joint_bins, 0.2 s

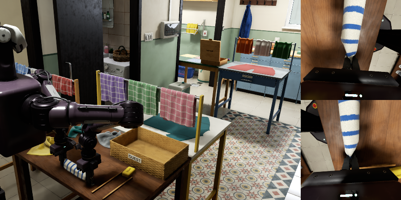R joints 90 47 -125 130 -62 -22 77, 289 -177 28, 1 0 -100, 100 0 1, 4. L joints 86 16 -117 118 -67 -16 100, 290 36 27, 0 0 -100, -100 -1 0, 4. Torso joints 752. Base. Camera -409 -1050 839, 75 56 -34, 61 -79 3

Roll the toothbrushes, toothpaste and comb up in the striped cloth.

125 128 126 131 129 122 130 3 126 126 127 131 128 124 132 4 128 128 128 128
